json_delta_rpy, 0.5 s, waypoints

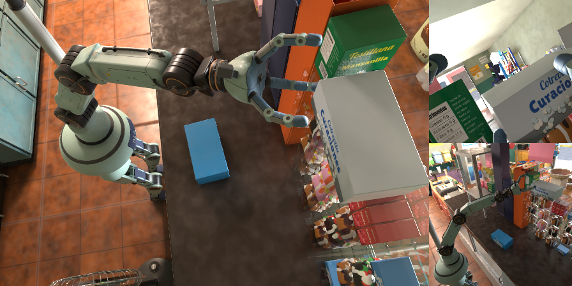R 672 -369 1679, 84 -47 28, -4 -56 -83, 124, tips 0 -69 147, 60 35 147, -61 34 147. Camera 516 -620 2121, -3 37 -93, 98 -15 -10

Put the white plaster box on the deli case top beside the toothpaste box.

{"arm": {"position": {"x": -24.6, "y": -26.6, "z": 0.8}, "rotation": {"roll": 0.5, "pitch": -0.3, "yaw": 0.5}, "thumb": {"thumb_x": 0.0, "thumb_y": -0.7, "thumb_z": 0.0}, "index": {"index_x": -0.6, "index_y": -0.3, "index_z": -0.1}, "middle": {"middle_x": 1.8, "middle_y": 0.0, "middle_z": -1.0}}}
